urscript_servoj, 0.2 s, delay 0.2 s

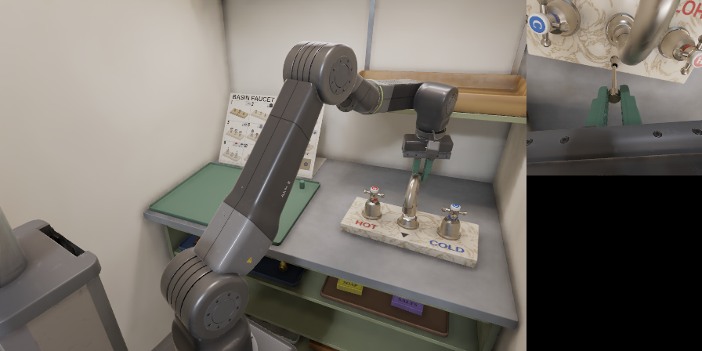R joints 14 48 51 5 74 -37, 689 -209 156, 12 5 -99, -37 93 0, 14. Torso joints 438. Camera -201 -345 609, 70 53 -47, 58 -81 -6
servoj([0.2488, 0.8452, 0.8888, 0.0795, 1.2975, -0.6492])
rq_move(222)
set_torso([0.438])

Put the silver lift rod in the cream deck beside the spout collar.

servoj([0.2453, 0.8433, 0.8923, 0.0793, 1.2957, -0.6458])
rq_move(233)
